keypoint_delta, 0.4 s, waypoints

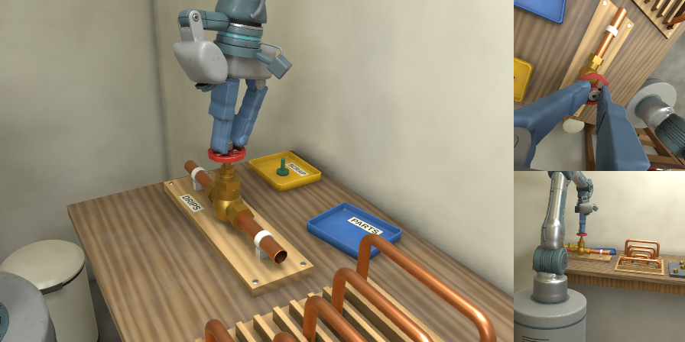R -50 302 678, -17 98 -13, -71 -21 -67, 16. Camera 458, 0 46 89, 100 0 0

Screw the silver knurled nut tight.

R502500483486497520498503578
